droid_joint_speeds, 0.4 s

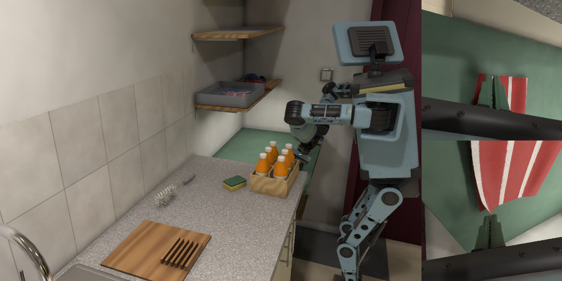R joints 92 46 -127 125 30 -91 1, 366 -310 841, 42 -45 -79, 91 22 35, 1. L joints 103 2 -131 106 -118 81 21, 389 89 842, 38 37 -85, 92 -14 36, 2. Torso joints 495. Base. Camera 96 1740 1659, 39 -85 -36, -91 -41 -2

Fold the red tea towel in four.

[-0.22, 0.04, 0.06, 0.00, -0.32, -0.07, 0.03, 0.99, -0.18, 0.01, 0.01, 0.01, -0.27, 0.19, 0.08, 1.00, -0.001, 0.000, 0.000, 0.000]
